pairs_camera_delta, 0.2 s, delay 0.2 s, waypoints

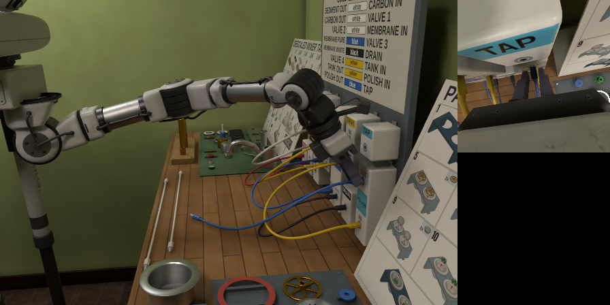R 266 53 817, 54 79 29, 7 31 -95, 20. Base. Camera 505, -4 -95 -31

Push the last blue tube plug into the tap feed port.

position x=-51 y=-17 z=-9 rotation rx=+0.0 ry=+0.5 rz=+0.1 grip=-1 | base forward=+0 left=+0 turn_left=+0.0
